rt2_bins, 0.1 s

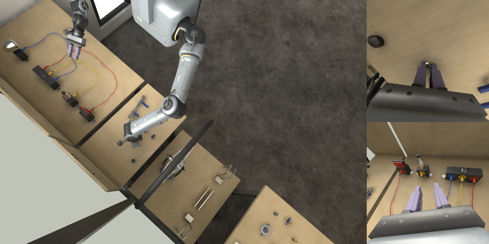R 425 -325 210, 77 29 -58, 35 -94 0, 32. L 537 281 16, 0 0 -100, -57 -82 0, 14. Base. Camera 650 570 1458, -28 -10 -95, -65 75 11

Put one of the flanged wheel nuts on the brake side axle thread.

0 128 128 128 128 128 128 169 128 128 133 128 128 128 255 128 128 128
